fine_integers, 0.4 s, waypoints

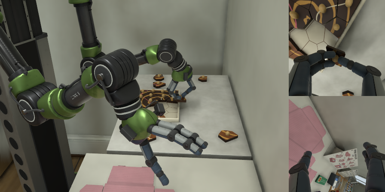R 774 -233 268, 85 -1 -53, 53 1 85, 126, tips 0 -75 146, 12 74 147, -12 74 147. L 456 362 55, -2 -3 -100, 62 78 -4, 5, tips 0 11 128, 12 -12 130, -12 -11 130. Base. Camera 1006 -660 687, -52 71 -47, 82 57 -4
77449,-23288,26764,16051,16056,8787,12610,0,-7488,14558,1151,7369,14671,-1152,7369,14671,45621,36239,5492,-10266,-29553,579,491,0,1073,12798,1152,-1152,13032,-1151,-1105,13016,0,0,0

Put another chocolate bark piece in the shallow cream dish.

77432,-23290,26771,16052,16052,8782,12610,0,-7483,14560,1152,7360,14675,-1151,7360,14675,41633,36280,4437,-14236,-27804,544,0,0,759,12624,1151,-736,12819,-1152,-833,12826,6,-17,-2
